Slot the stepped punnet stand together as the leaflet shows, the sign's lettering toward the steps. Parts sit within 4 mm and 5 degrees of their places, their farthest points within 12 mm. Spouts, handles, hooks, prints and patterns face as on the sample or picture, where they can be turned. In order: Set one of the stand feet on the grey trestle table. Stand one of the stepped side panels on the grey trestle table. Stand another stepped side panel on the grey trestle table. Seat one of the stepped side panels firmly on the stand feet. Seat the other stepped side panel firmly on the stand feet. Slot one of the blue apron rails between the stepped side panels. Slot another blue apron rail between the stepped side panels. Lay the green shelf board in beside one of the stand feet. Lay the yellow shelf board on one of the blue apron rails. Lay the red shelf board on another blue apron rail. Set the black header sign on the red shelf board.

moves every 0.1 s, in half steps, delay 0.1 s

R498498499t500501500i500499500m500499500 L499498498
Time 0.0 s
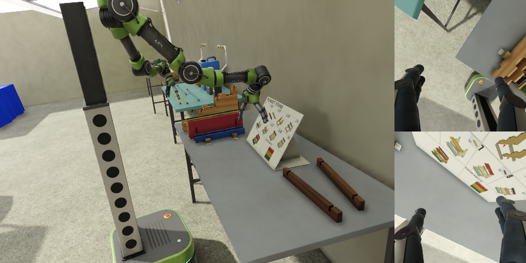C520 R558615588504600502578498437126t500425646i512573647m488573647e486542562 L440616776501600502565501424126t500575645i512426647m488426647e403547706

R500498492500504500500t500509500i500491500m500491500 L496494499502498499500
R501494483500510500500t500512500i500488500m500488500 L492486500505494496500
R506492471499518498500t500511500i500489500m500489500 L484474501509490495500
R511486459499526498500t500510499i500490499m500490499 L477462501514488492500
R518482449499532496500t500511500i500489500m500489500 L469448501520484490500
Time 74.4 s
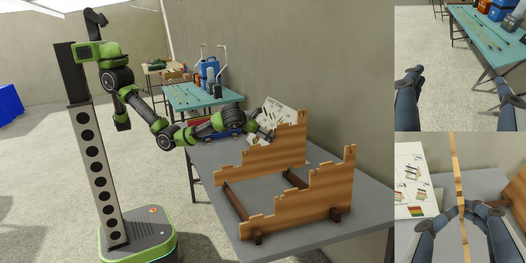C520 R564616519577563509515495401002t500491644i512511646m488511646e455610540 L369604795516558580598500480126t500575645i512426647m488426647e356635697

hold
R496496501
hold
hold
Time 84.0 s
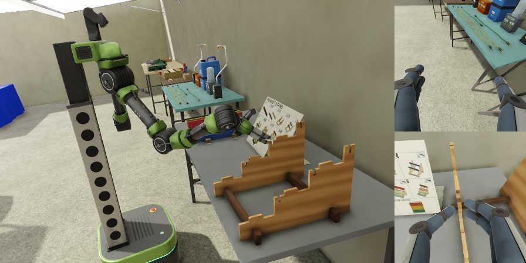C520 R558615519579561509515495401017t500482646i512516646m488517646e451614541 L369604796516558580598500480126t500575645i512426647m488426647e356635697

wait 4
R498496499t500505500i500496500m500496500
R498490499
R498484501t500505500i500496500m500496500
R498478501t500504500i500496500m500496500
R498474501t500503499i500498500m500498500
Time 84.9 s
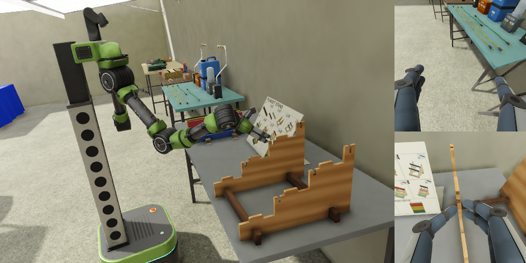C520 R558613519579561508515495401008t500488646i512512646m488513646e451613540 L369604796516558580598500480126t500575645i512426647m488426647e356635697

R498472501t500511495i500492497m500492497
R498470501t500503499i500498500m500498500
R498470501t500508497i500494498m500493498
R498468501t500498502i500501501m500501501
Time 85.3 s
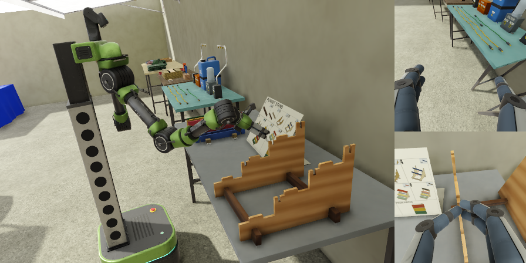C520 R558608519578561509515495401000t500495643i512507645m488507645e453612539 L369604796516558580598500480126t500575645i512426647m488426647e356635697

R498468501t500495502i500502501
R498470501
R498476501i500502501m500502501
R498482501
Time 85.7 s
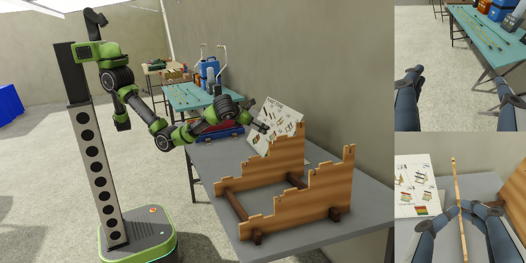C520 R558603519579561509515495401002t500490645i512509646m488509646e454610539 L369604796516558580598500480126t500575645i512426647m488426647e356635697

R498486501
hold
hold
hold
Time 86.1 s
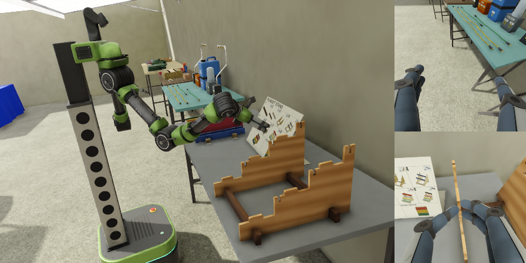C520 R558602519579561509515495401003t500489645i512509646m488509646e454610538 L369604796516558580598500480126t500575645i512426647m488426647e356635697

hold
B500497500
B499490500
B497480500
B495469501
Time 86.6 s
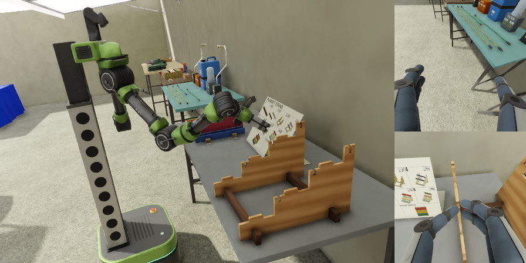C520 R559602516579561508515494401003t500489645i512509646m488509646e455610535 L370605793516558580598500480126t500575645i512426647m488426647e357635693

B494458501
B493449500
B492442500
B491437501
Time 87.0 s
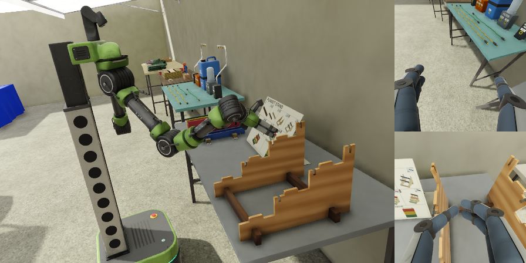C520 R564602493579561509515494401003t500489645i512509646m488509646e460610515 L375604769516558580598500481126t500575645i512426647m488426647e361635673

B490434501
B490433500
B490433500
B491434501
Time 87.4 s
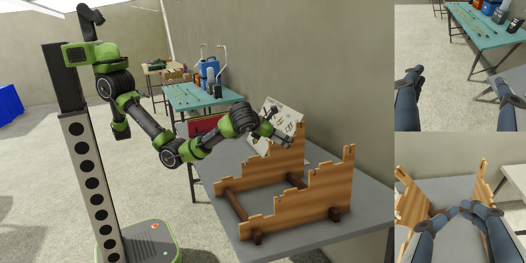C520 R570602469579561509515495401003t500489645i512509646m488509646e466610488 L380604745516558580598500481126t500575645i512426647m488426647e367635646

R498498501 B491438501
B492444501
B493452500
B494461500
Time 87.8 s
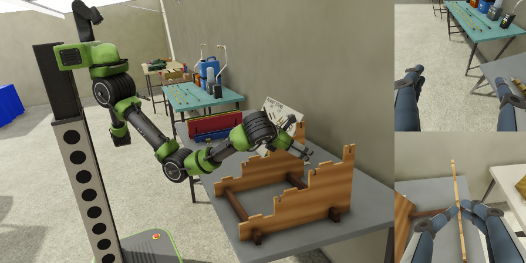C520 R576603445578561509516495401003t500489645i512509646m488509646e472610465 L385604721516557580598500481126t500575645i512426647m488426647e372635623

B496471500
B497481501
hold
hold
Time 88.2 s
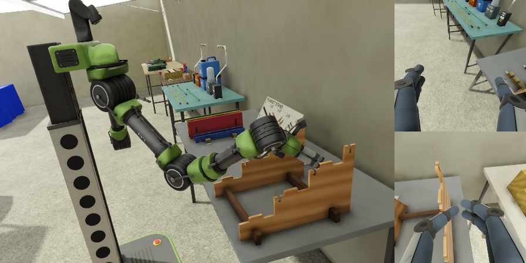C520 R578603437578561509516495401003t500489645i512509646m488509646e474610456 L387604712515557580598500481126t500575645i512426647m488426647e374635614

hold
hold
hold
hold
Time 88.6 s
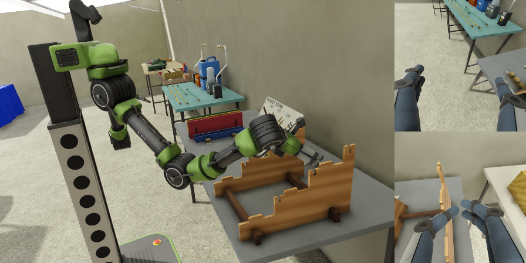C520 R577602438579561509516494401003t500489645i512509646m488509646e473610456 L387605713515558580598500481126t500575645i512426647m488426647e374635614

hold
hold
hold
R499502517
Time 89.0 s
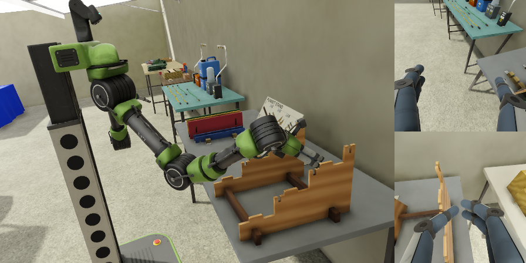C520 R577602438579561509516495401003t500489645i512509646m488509646e473610456 L387604713515558580598500481126t500575645i512426647m488426647e374635614

R502508535498498501500
R506518563499496502500
R508524583499494504500
R510534603501494504500
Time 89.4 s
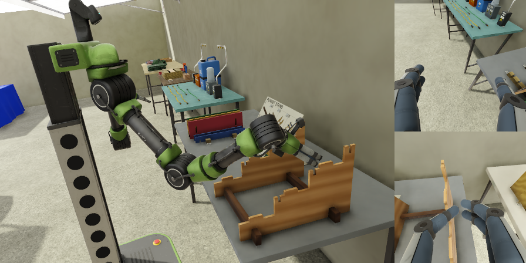C520 R579605448577563510518494402003t500489645i512509646m488509646e473612460 L387604713515558580598500481126t500575645i512426647m488426647e374635614

R514542617503492503500
R516552625501490502500
R517556626498486501500
R517560626496480501500
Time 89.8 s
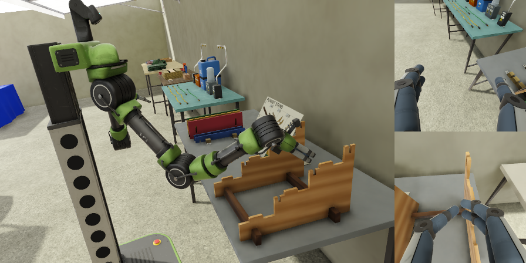C520 R581613466576564514523495403003t500489645i512509646m488509646e472616470 L387604713515558580598500481126t500575645i512426647m488426647e374635614

R516560625494474502500
R518562624495470506500
R518562622496468507500
R515566621499468511500
